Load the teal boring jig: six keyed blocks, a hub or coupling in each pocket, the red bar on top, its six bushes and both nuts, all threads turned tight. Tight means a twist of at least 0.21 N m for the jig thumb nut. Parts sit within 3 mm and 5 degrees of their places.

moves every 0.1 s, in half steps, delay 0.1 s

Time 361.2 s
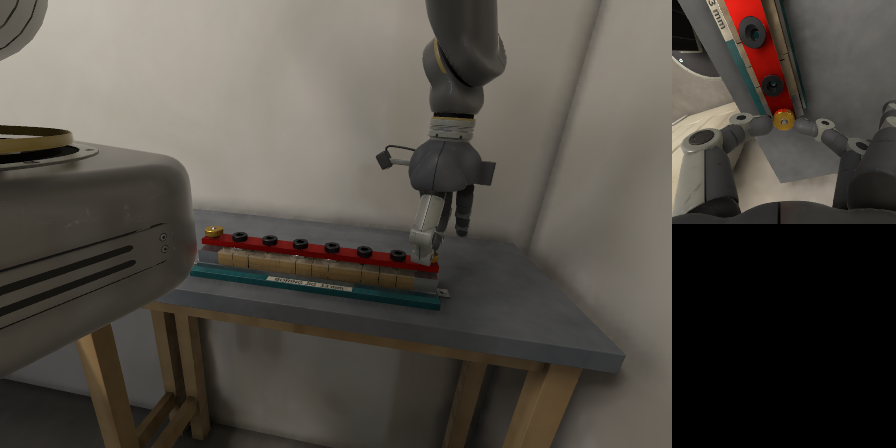C519 R542545363499600500550500587025t500474657i530624657m500523659r470621660e498397321

R500498500500510500500t500509500m500496501
R500500500500516500500t500499500i500500499m500498500r500504496
R500502500500546500500t500501497i500496503m500493495r500500499
R500502500500576500500t500504496i500494505m500487492r500496503
R500500500500588500500i500493505r500494504
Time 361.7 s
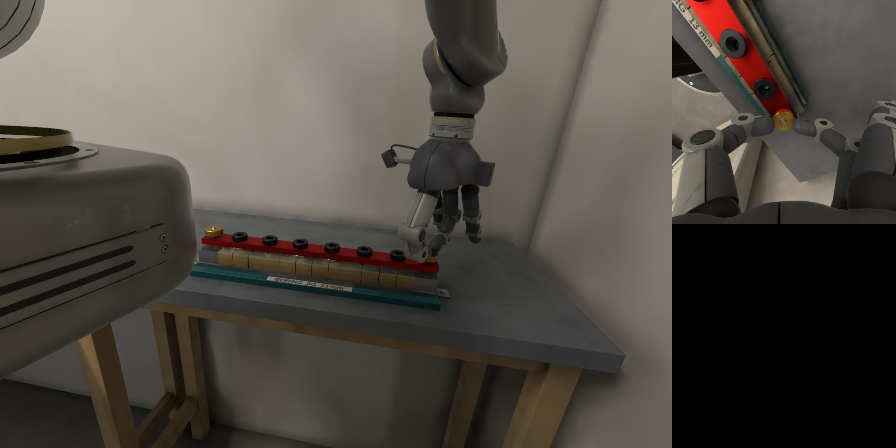C519 R542545364499600500578500563021t500476657i530617664m500520659r470616664e496397324

R498498499500592500500t500508497i500494504m500486494r500495504
R498498499500592500500i500496503r500497502
R498500499498592499500
R498500499498592499500t500509496i500502499r500499500
R498500499500592500500r500497502
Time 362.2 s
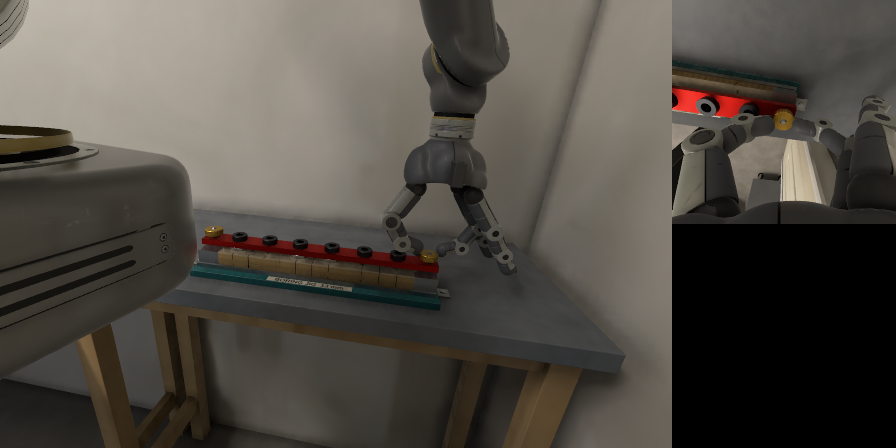C519 R542544363500600500598500480020t500476658i530609670m500520660r470609670e491397331

R498500499500592500500i500499500m500485493r500495503e485502519
R500500500500586500500r500494503
R500502500500554500500i500498501r500497502
Ri500495503r500497502
Ri500494503r500497502
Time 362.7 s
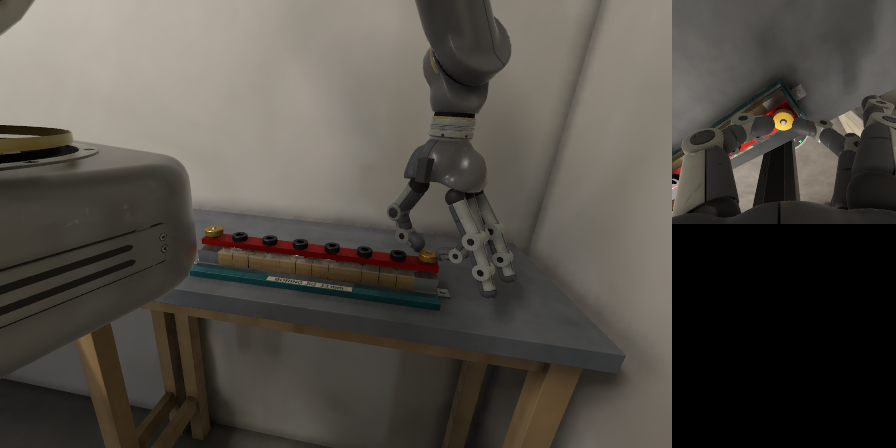C519 R542544363500600500570501428021t500476658i530606671m500521660r470603673e488398335

Rr500499500
Rt500511494i500497501m500482490r500501499
Rt500516491i500497501m500474484r500501499
R500500500500502500500t500517490i500496502m500472482r500498501
R500500500500518500500t500519490i500496502m500470482r500497501
R499500502500534500500r500497501
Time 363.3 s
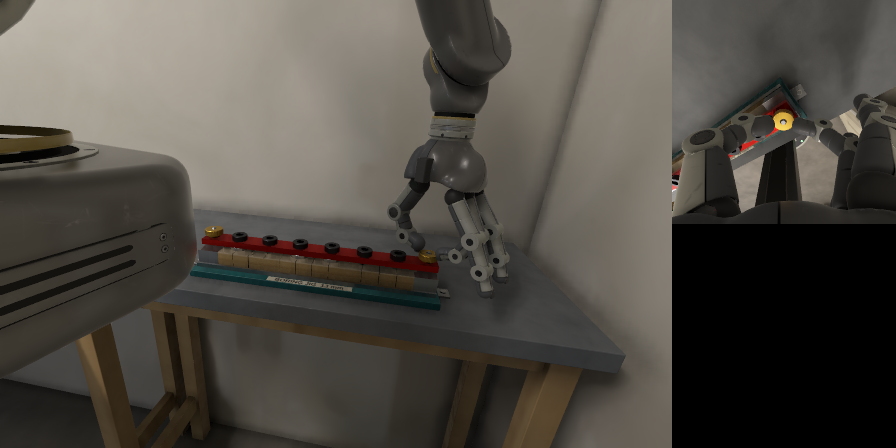C519 R542544363499600500565501424020t500476658i530597675m500520660r470600674e487398335

R497500501500540500500t500519489i500498501r500497501
R497502501500538500500r500496502
R497502501500524500500
Rt500517489i500499500m500472482
hold
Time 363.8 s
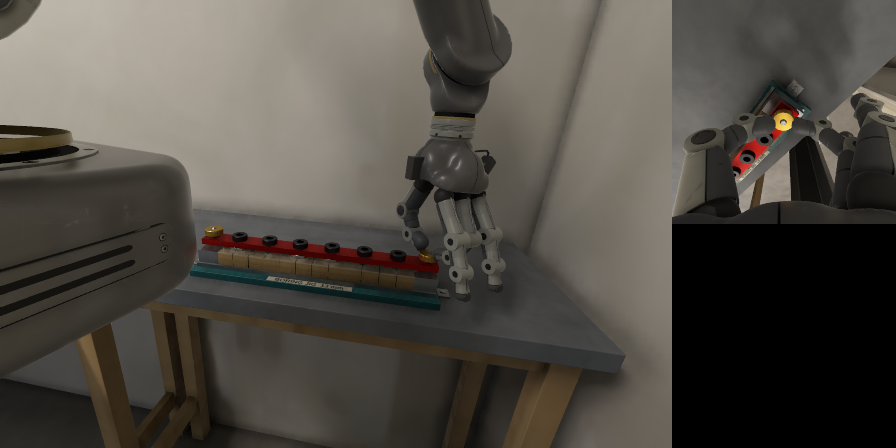C519 R542544363500600501544501410019t500477658i530595676m500520660r470595676e486398337

hold
R497502501500516500500t500517490m500473483
R497502501500530500500
R497502501500534500500
R497502501500532500500
R497502501500522500500
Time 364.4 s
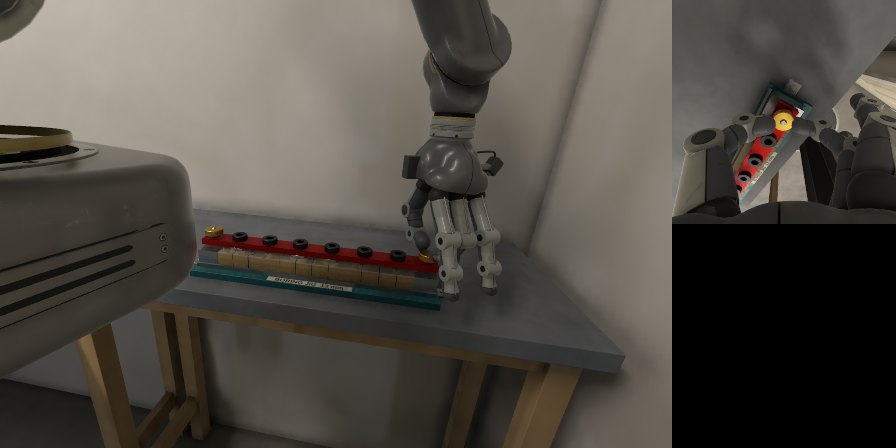C519 R542544363500600501526501403019t500477658i530595676m500520660r470595677e484399339

hold
hold
Rt500513493m500479489
Rt500504498m500492497
Rt500499500m500501500
R499500502t500498500m500502500
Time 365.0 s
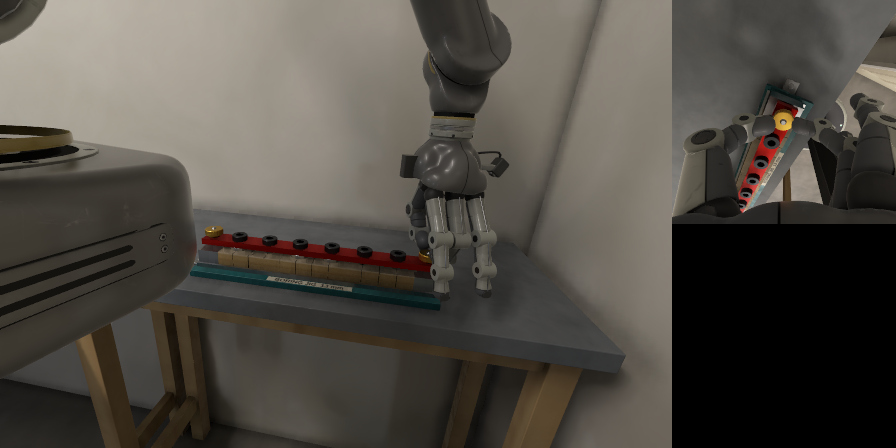C519 R542544363500600501520501402020t500477659i530595676m500520661r470595677e484399340

R499492502t500496500m500504500
R498482499t500495500m500505500
R494464499t500488501i500514493m500511500r500515492
R487446502t500486505i500520489m500518509r500520488
R477426505t500482515i500520488m500518516r500520487
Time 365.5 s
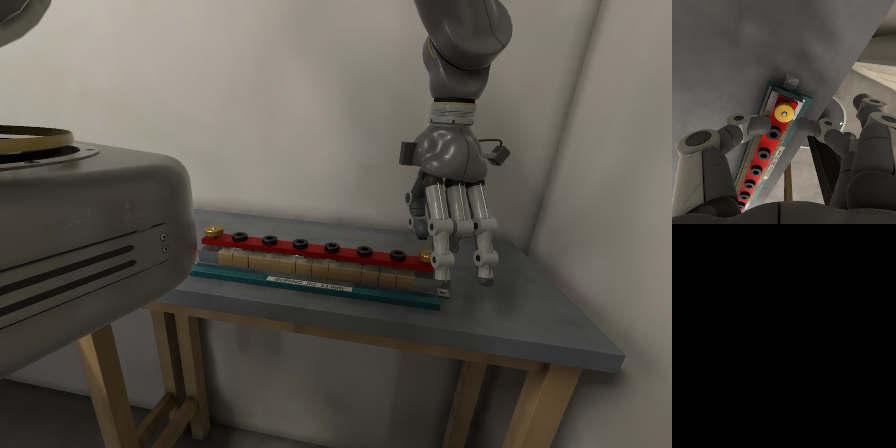C519 R541537364500600501519501402043t500466660i530606670m500533663r470607670e479395336

R469414506t500477515i500516489m500524514r500515489
R470418504t500477511i500511492m500520508r500511492
R473430503i500507494r500507495
R480450503
R487466502i500502498r500501499
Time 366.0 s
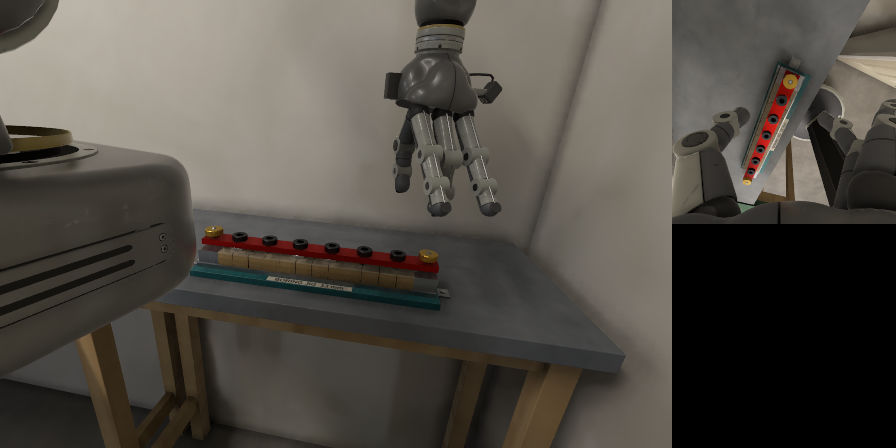C519 R533516364501600501519501402099t500437677i530622659m500559678r470623658e467386323

R494480503t500500499i500503497m500501500
R496490503
R500496500
R500498500
hold
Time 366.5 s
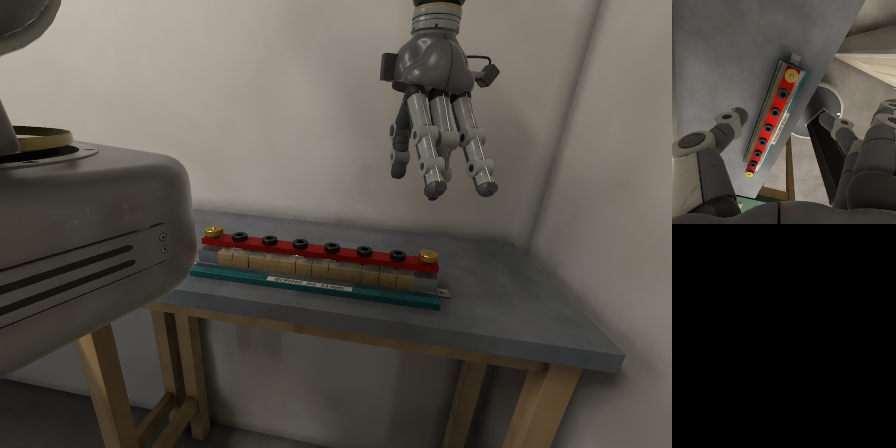C519 R532513365500600501519501402099t500438676i530622659m500560678r470623659e466385321

hold
hold
hold
hold
hold
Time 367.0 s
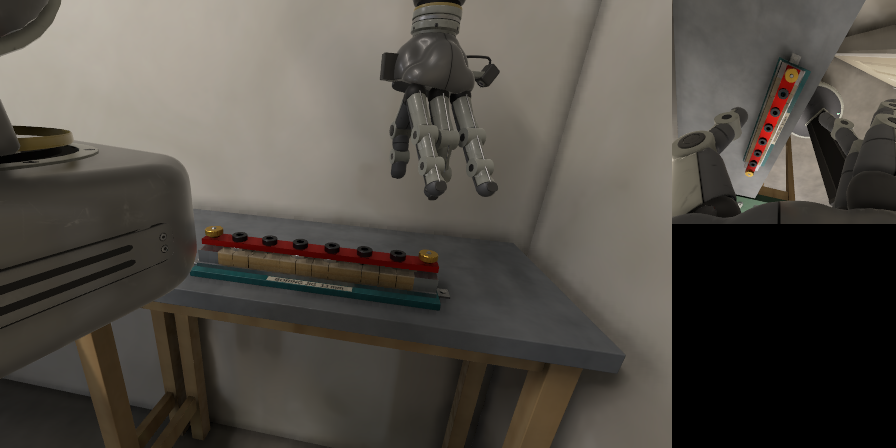C519 R532513365500600501519501402099t500438676i530622659m500560678r470623659e466385321

hold
hold
hold
hold
hold
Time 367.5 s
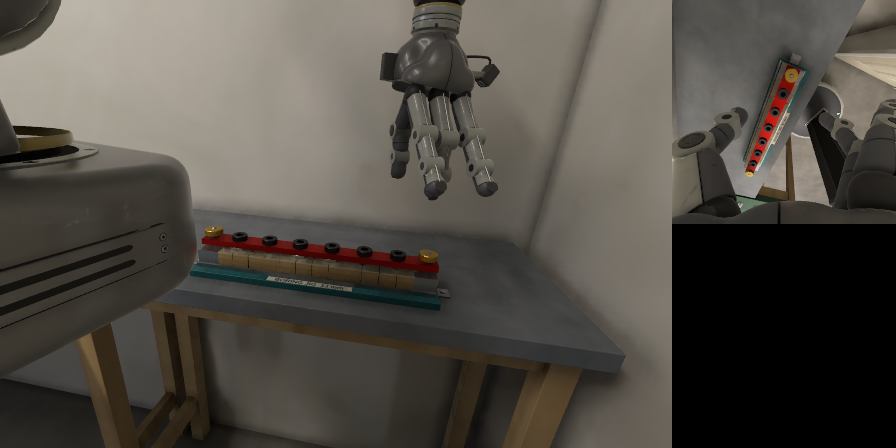C519 R532513365500600501519501402099t500438676i530622659m500560678r470623659e466385321

done
